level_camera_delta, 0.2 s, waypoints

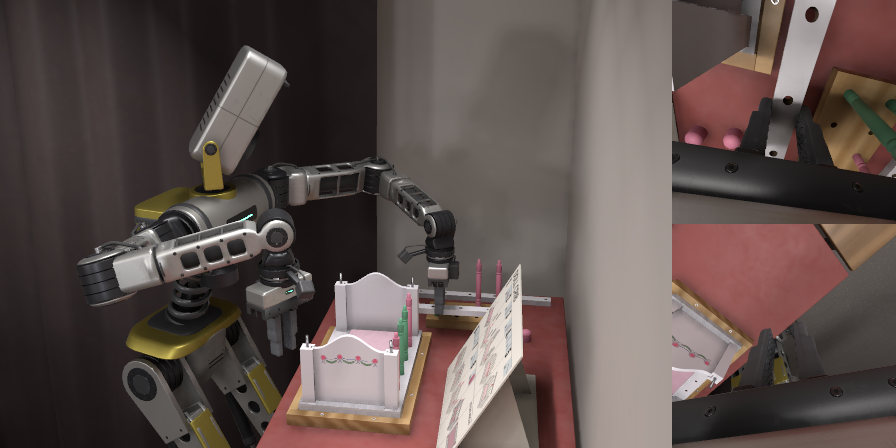R -113 669 1326, 0 100 1, -68 1 -73, 21. L 220 865 1891, 0 100 0, 20 0 98, 25. Base. Camera 951, -1 32 95, 100 3 0

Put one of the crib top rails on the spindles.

L500481500500500500475 B500500500
